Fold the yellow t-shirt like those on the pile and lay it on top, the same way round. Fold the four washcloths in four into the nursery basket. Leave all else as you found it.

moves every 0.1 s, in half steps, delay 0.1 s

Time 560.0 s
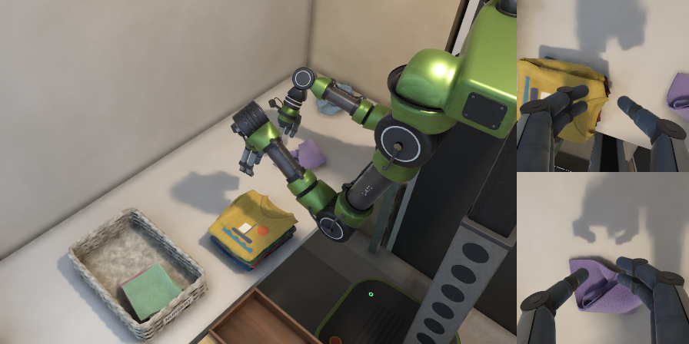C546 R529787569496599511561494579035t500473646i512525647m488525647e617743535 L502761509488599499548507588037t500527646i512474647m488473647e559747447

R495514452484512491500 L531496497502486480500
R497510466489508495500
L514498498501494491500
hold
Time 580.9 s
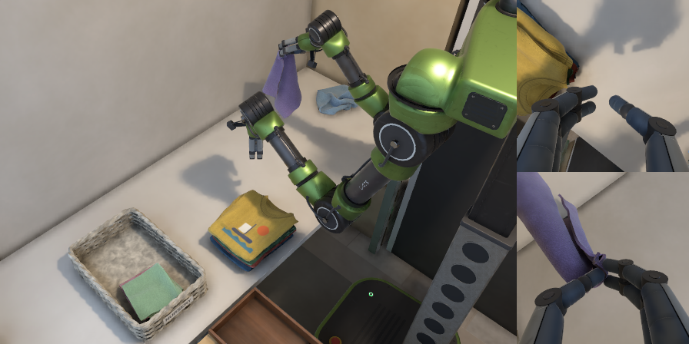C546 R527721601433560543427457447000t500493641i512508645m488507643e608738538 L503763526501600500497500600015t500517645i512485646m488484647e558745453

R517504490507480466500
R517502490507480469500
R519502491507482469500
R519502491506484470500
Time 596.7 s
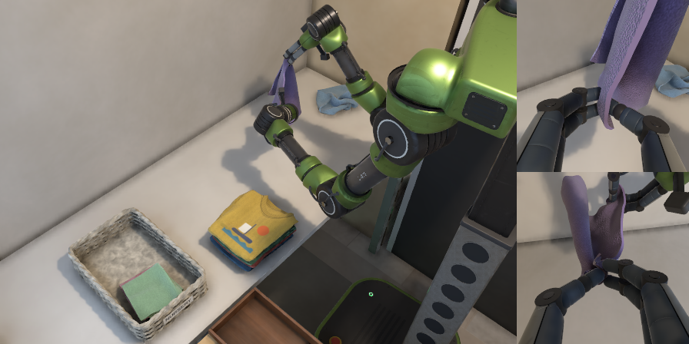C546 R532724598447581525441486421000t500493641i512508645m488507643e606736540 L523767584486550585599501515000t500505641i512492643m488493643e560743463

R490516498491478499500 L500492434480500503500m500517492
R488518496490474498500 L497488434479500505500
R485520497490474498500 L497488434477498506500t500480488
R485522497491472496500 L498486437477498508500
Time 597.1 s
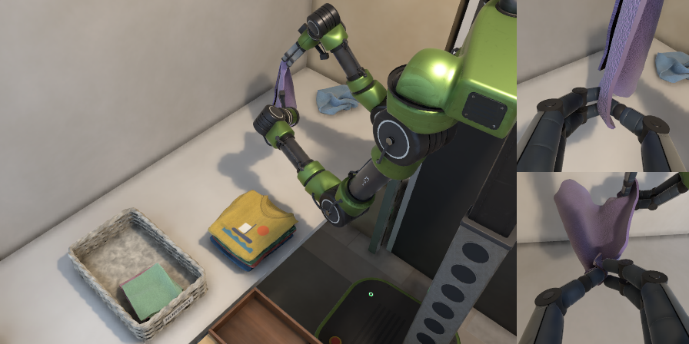C546 R530727597446583514450482415000t500493641i512508644m488508644e606736542 L522766575486558580599504515000t500505641i512493643m488493643e562745458

R483522496491472496500 L498484437475498507500i500518492
R483524496492472494500 L498480440477498508500
R483524496491472491500 L497478442478498507500
R482526495491470491500 L497476444477498508500t500479487
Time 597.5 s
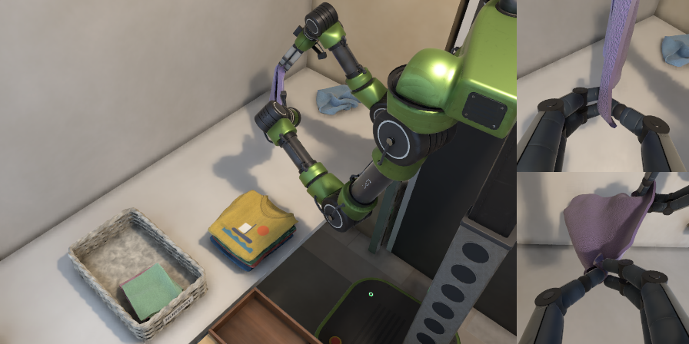C546 R527730597447585502463479410000t500493641i512508644m488508644e606735544 L522764565482567572598510515000t500505641i512493644m488494643e563746455

R480526493491470489500 L498472447477498508500
R480528493491468489500 L498468450477498508500
R479528495491470489500 L499466453477498508500
R481526496492470490500 L498464457479498509500
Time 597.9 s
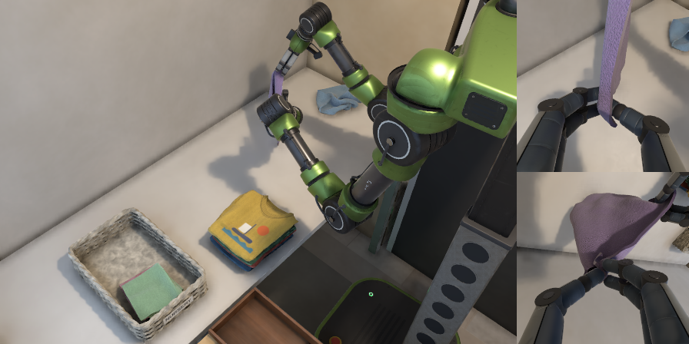C546 R524735596453588490476476406000t500493641i512508644m488508644e605733546 L521760557479574564598515515000t500505641i512493644m488494644e564747454

R481526496492472490500 L498466462480496508500
R482526495495474489500 L499466467484494508500
R482526495497476490500 L498468472485492507500
R480526493499478492500 L498468474487492508500
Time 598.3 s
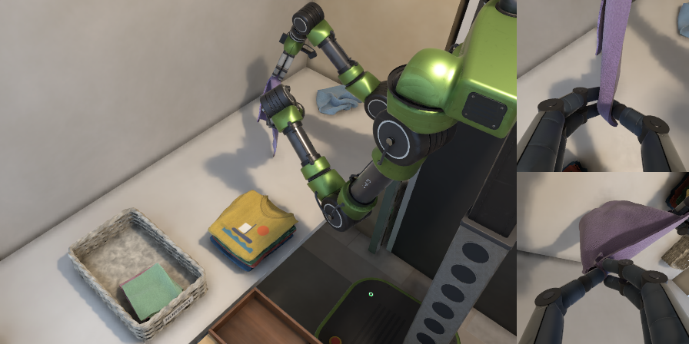C546 R521739595460590480489473404000t500493641i512508644m488508644e602731548 L521755551474579556597521515000t500505641i512493644m488494644e563746455

R480524493497478493500 L497468476490492508500
R482524495497480493500 L498468479490492508500
R483522496499482494500 L497470483493492507500
R488518496499486494500 L499476487494494505500
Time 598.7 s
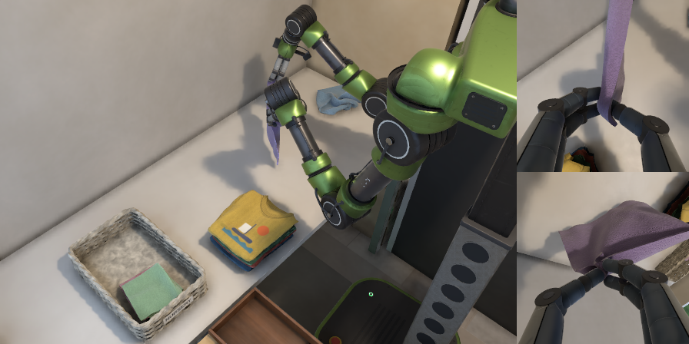C546 R518743594467591474499472404000t500493641i512508645m488508644e600729549 L520750548469581550595526518000t500505641i512493644m488494644e563746456

R492514497500490497500 L500482490495496504500
R496508499 L501490491
L500494493499498502500
hold
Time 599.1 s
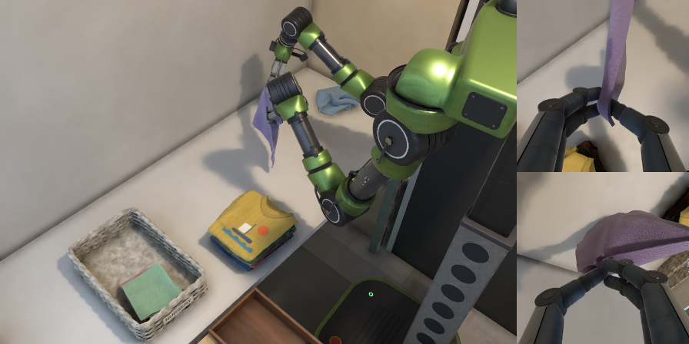C546 R517745593470591472503472404000t500493641i512508645m488508644e599728550 L520747547466582547594528519000t500505641i512493644m488494644e562745458

hold
L502500497
hold
hold
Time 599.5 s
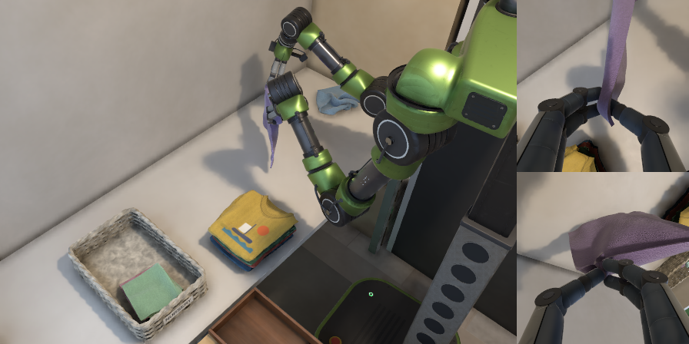C546 R517745593470591472504472404000t500493641i512508645m488508644e599728550 L519747547465581547594528520000t500505641i512493644m488494644e562745458

hold
hold
hold
hold
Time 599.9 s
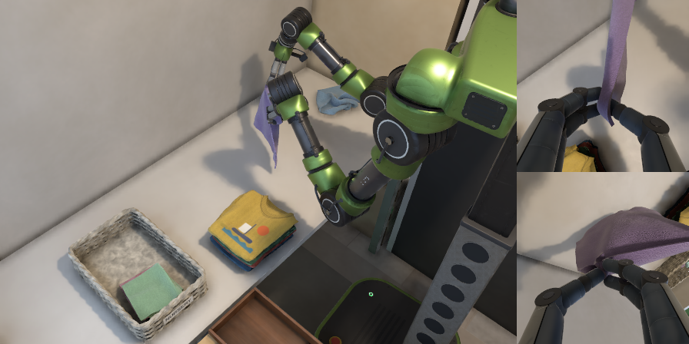C546 R517745593470591472504472404000t500493641i512508645m488508644e599728550 L520747547465581547594529520000t500505641i512493644m488494644e562745458

hold
hold
hold
hold
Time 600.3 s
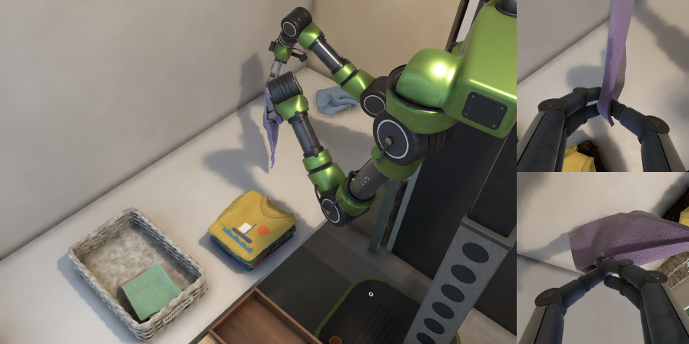C546 R517745593470591472504472404000t500493641i512508645m488508644e599728550 L520747547465581547594529520000t500505641i512493644m488494644e562745458

hold
hold
hold
hold
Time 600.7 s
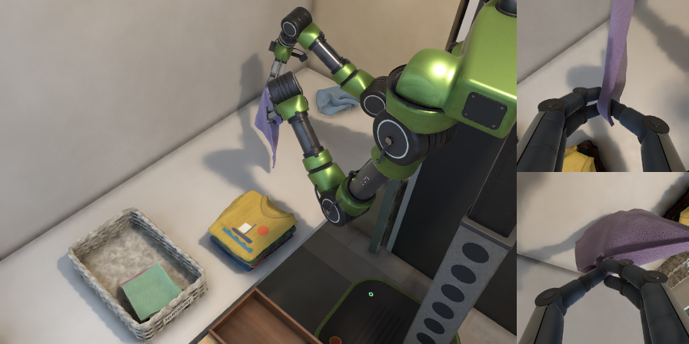C546 R517745593470591472504472404000t500493641i512508645m488508644e599728550 L520747547465581547594529520000t500505641i512493644m488494644e562745458

hold
hold
hold
hold
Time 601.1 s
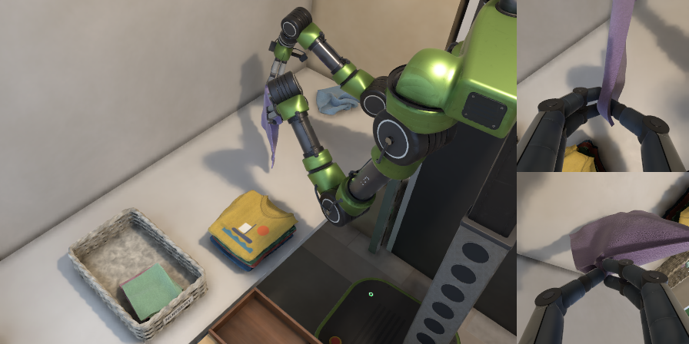C546 R517745593470591472504472404000t500493641i512508645m488508644e599728550 L520747547465581547594529520000t500505641i512493644m488494644e562745458

hold
hold
hold
hold
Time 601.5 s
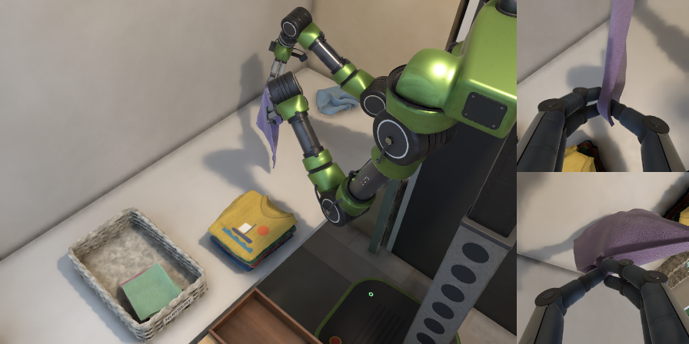C546 R517745593470591472504472404000t500493641i512508645m488508644e599728550 L520747547465581547594529520000t500505641i512493644m488494644e562745458

hold
hold
hold
hold
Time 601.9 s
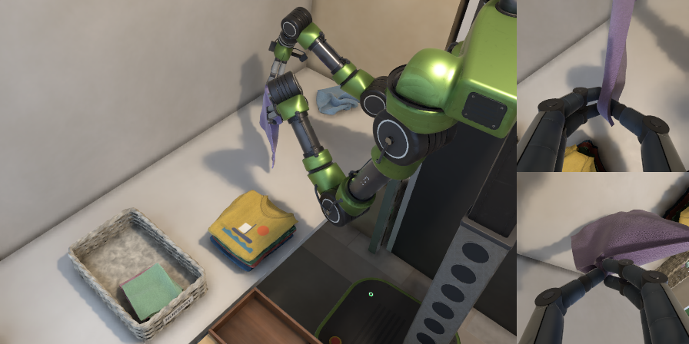C546 R517745593470591472504472404000t500493641i512508645m488508644e599728550 L520747547465581547594529520000t500505641i512493644m488494644e562745458

hold
hold
hold
hold
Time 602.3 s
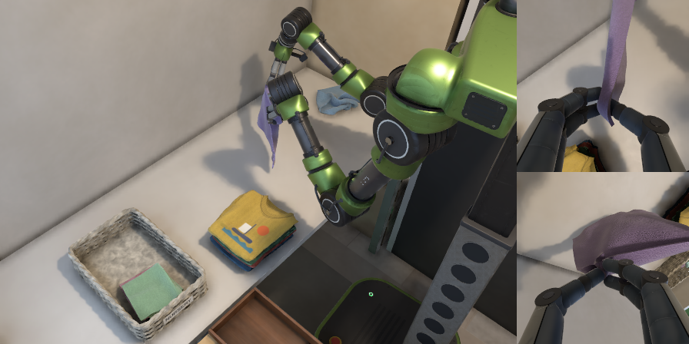C546 R517745593470591472504472404000t500493641i512508645m488508644e599728550 L520747547465581547594529520000t500505641i512493644m488494644e562745458

hold
hold
hold
hold
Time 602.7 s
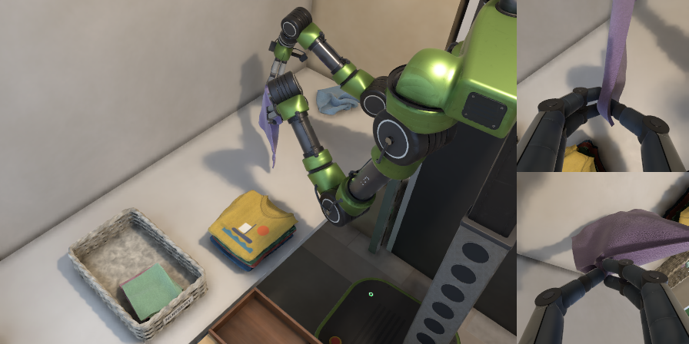C546 R517745593470591472504472404000t500493641i512508645m488508644e599728550 L520747547465581547594529520000t500505641i512493644m488494644e562745458

hold
hold
R506504502 L505504496500500500500
R510510502502500501500 L510510497497500500500
R518522503502500504500 L517520497493502503500
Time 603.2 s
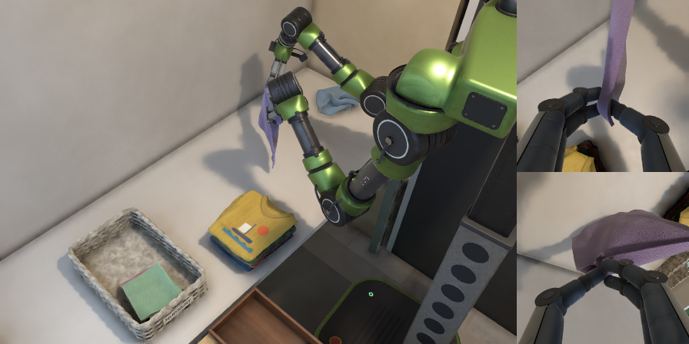C546 R517745593470591472504472404000t500493641i512508645m488508644e599728550 L520747547465581547594529520000t500505641i512493644m488494644e562745458

R525532503504500505500 L524530497490502503500
R532542503504502508500 L530538499489504505500
R538548502506502509500 L537544499489504505500
R539552503506502509500 L537546499489504505500
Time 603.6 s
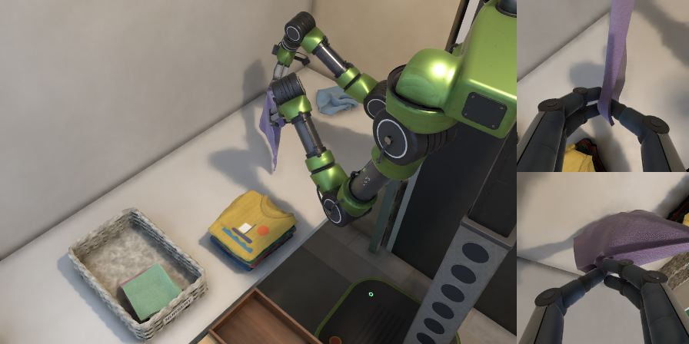C546 R519749593468591473505473404000t500493641i512508645m488508644e602731548 L522751547465583543594531518000t500505641i512493644m488494644e564745457

R539552503504500508500 L540548499489502505500
R541552504504500508500 L540548499488502506500
R542550503 L543548498490500508500
R545550502503500507500 L544548499490500508500
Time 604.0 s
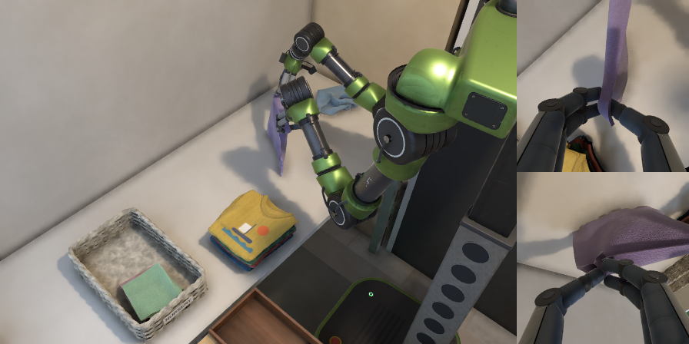C546 R525757594464590475506475403000t500493641i512508645m488508644e610737545 L528758547463584539593534514000t500505641i512493644m488494644e567746456

R547550503504500508500 L547550499493500507500
R549550503 L549552500493500507500
R551552504504502505500 L552554500493500507500
R551550504504502505500 L552552500491500509500
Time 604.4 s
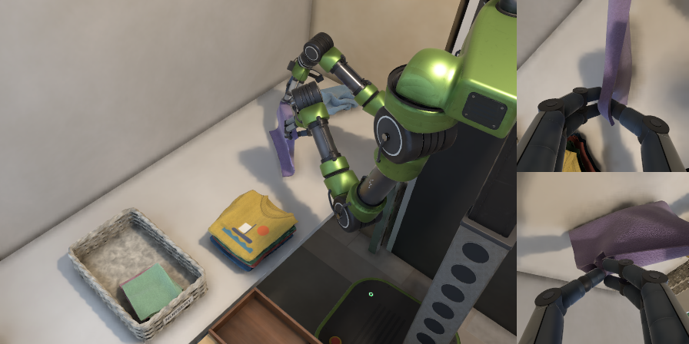C546 R531765594461589476507476403000t500493641i512508645m488508644e618741541 L534765547460585535592538513000t500505641i512493644m488494644e571748454

R552552502504500505500 L552554500491500509500
R554550504504500505500 L552552500491500509500
R552548502504500505500 L552552500493500510500
R551546504504502505500 L552550500493500510500
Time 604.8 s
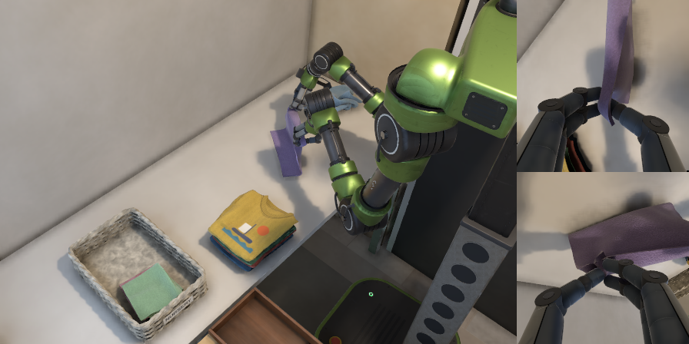C546 R538773595459588477507478403000t500493641i512508645m488508644e625745537 L541773548456584531590543511000t500505641i512493644m488494644e574748452

R551546504504502505500 L552548500493500507500
R549546503504502505500 L552548500493500507500
R549544503504500505500 L552546500493500507500
R550544501505500503500 L552546500493500507500
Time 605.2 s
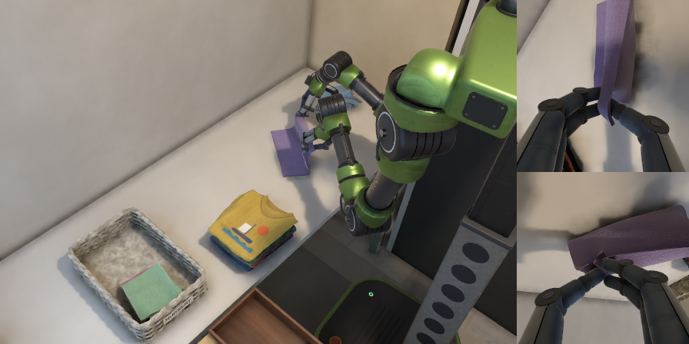C546 R546780595457588478507479402000t500493641i512508645m488508644e632748533 L549780549452583527588547510000t500505641i512493644m488494644e577749451

R552542502505500503500 L552544500493498507500
R549542503505502503500 L552544500493498507500
R549540503505502503500 L549542500493498507500
R547538503506502502500 L549540500493500507500
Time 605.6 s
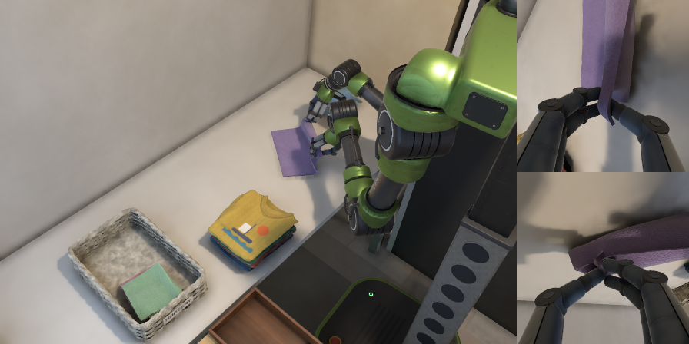C546 R553786596456587479508481402000t500493641i512508644m488508644e638749529 L556786549448583523586551508000t500505641i512493644m488494644e579749451

R547534503506502502500 L547538499494500505500
R545534502506500502500 L547536499494500505500
R547532503506500502500 L547536499495498507500
R548532502506500502500 L547536499494498508500
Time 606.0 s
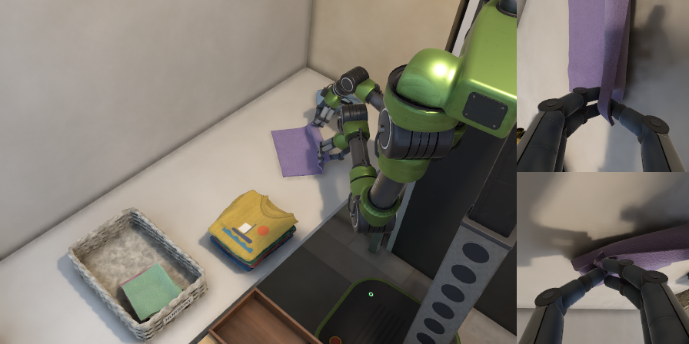C546 R560792596455587482507483402000t500493641i512508644m488508644e643750525 L563792550445581520584554507000t500505641i512493644m488494644e580749452

R549530503 L549534500494498508500
R549530503507502500500 L549534500494498508500
R548528502 L547532499494498508500
R543526501507500500500 L544530499495498507500
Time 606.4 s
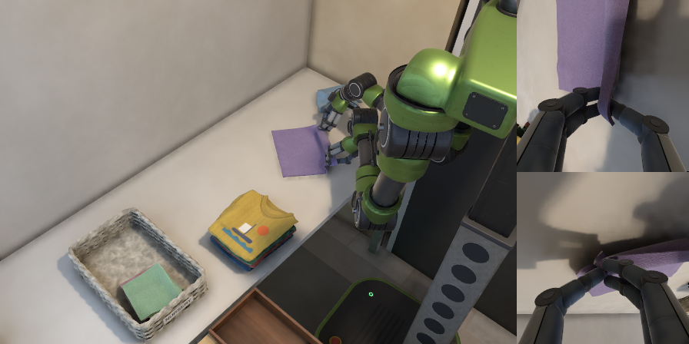C546 R567797597454587484508486401000t500493641i512508644m488508644e647751521 L569797550442580516581558506000t500505641i512493644m488494644e582748454

R536522501 L540526499497500505500i500518491
R529518501504500501500 L531520497497500505500
R522512501 L524514497
R513508502 L514510498
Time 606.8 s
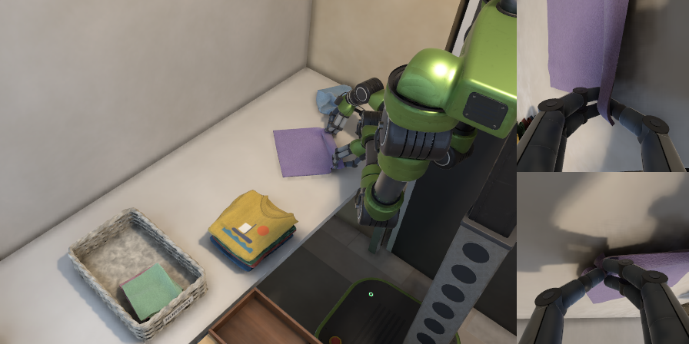C546 R573800597454588486508488401000t500493641i512508644m488508644e650751517 L576801550439578514579561505000t500505641i512493644m488494644e584747456

hold
R504502501
hold
hold
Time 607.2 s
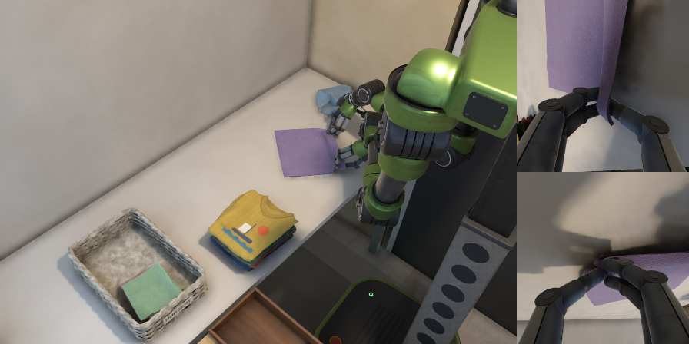C546 R574801597454588486507489401000t500493641i512508644m488508644e650751516 L577802550438577513578562505000t500505641i512493644m488494644e585747457

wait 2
Rt500520488i500482491m500482492 Lt500481489i500517492m500515492
Rt500517491i500485493m500485494 L502502497500500497500t500483490i500515493m500514493
R503498500501500498500t500513494i500488495m500489496 Lt500488495i500511496m500509496
Rt500511495i500490496m500490496 L503500495501500496500t500501501i500501500m500500501
R503498500502500497500t500507497i500493497m500494497 L505500496t500509504i500494502m500493502
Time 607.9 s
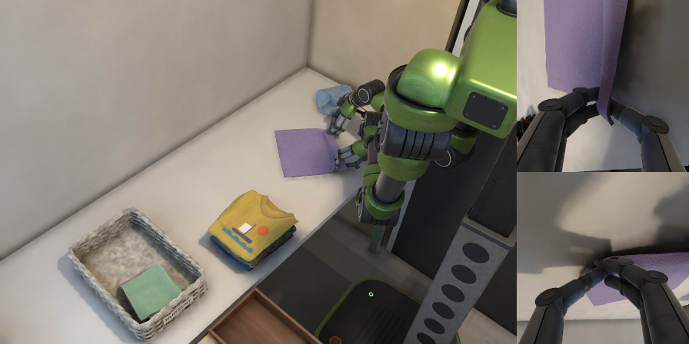C546 R574801597454588487507489401000t500493642i512508645m488508645e650751516 L577802550439578513579561505000t500505642i512492644m488493644e585747457

R503498500t500497501i500501500m500502500 L505500496501502496500t500513504i500491502m500490502
R504498498501500496500t500491503i500507501m500507501 L505500496502502494500t500513503i500491502m500490502
R506498499501500496500t500489504i500509502m500509502 L506498499503502492500t500507501i500494501
R506498499499500494500t500489503i500510502m500508502 L507498497503502492500t500503500
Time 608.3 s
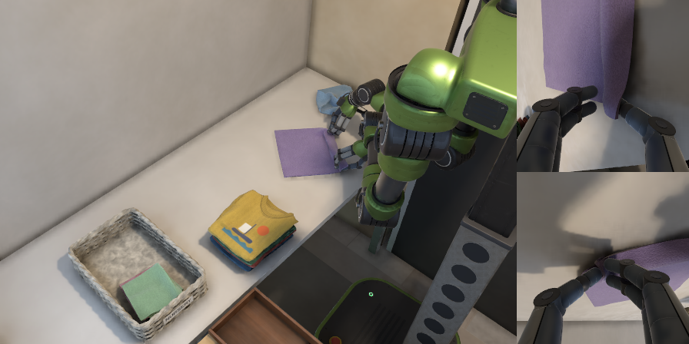C546 R575801597456589487507489401007t500488644i512512646m488512645e650751516 L578801550441579514580559505017t500518646i512484647m488484646e585747456

R506496499500500493500t500493501i500506501m500506501 L506498499503502492500t500503500i500497500m500497500
Rt500496500i500504500 L505498496503502492500t500502500
R504496498500500493500t500497500i500503500m500504500 L505498496503500492500t500503500i500496500m500496500
R503496500502500494500t500497500i500503500 L505496496501500491500
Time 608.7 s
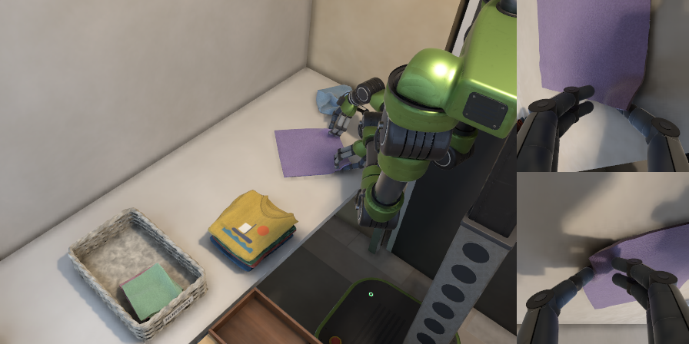C546 R576801597459590487507489401023t500479646i512519647m488519647e650751517 L579801550444581516583556505023t500521646i512481647m488481647e584748455

R503496500502498494500t500497500i500504500m500504500 L505496496501500491500t500503500i500496500m500496500
R503496500500498493500t500497500m500503500 L504496498501500491500t500503500m500497500
R501494498500498493500i500503500m500503500 L502496497503500492500t500503500i500497500
R501488498500500493500 L503490495503500492500
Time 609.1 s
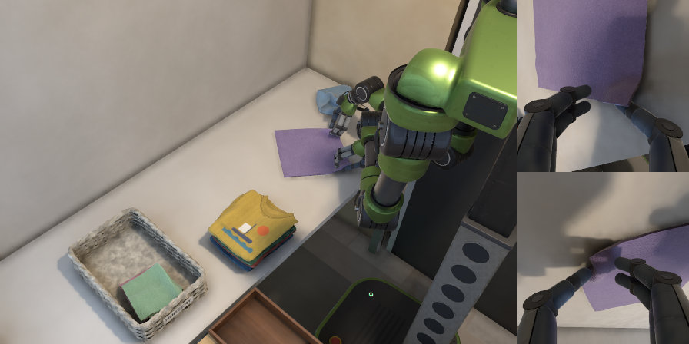C546 R576800597462592487507489401030t500476646i512523647m488523647e650751517 L580801550448584516585552505030t500524646i512477647m488477647e584748454

R500482497500500493500t500499500 L503484495504500491500m500499500
R500472497501500491500 L502474494504498491500m500499500
R500464500500498490500t500499500m500501500 L502466494504494491500t500501500m500499500
R500456500501498488500 L500458493504492491500
